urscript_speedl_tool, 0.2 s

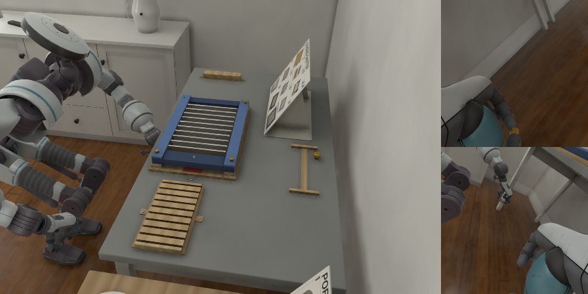R -551 1146 979, 0 100 0, 61 0 79, 29, tips 24 24 134, 24 93 136, 9 55 93. L -255 1442 1668, 2 100 -1, -84 2 54, 1, tips 25 -42 134, 27 -71 136, 9 -56 79. Base. Camera 1736, 0 59 81, 100 0 0

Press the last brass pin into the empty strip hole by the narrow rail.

speedl(in_tool([0.000, 0.000, 0.000, 0.00, 0.00, 0.00]), a=5) # right
rq_move(192) # right
set_thumb([0.000, 0.000, 0.000]) # right
set_index([0.000, 0.000, 0.000]) # right
set_middle([0.000, 0.000, 0.000]) # right
speedl(in_tool([0.009, 0.107, -0.188, 0.02, 0.90, -0.28]), a=5) # left
rq_move(254) # left
set_thumb([0.000, 0.000, 0.000]) # left
set_index([0.000, 0.000, 0.000]) # left
set_middle([0.000, 0.000, 0.000]) # left
set_base([0.000, 0.000, 0.00])
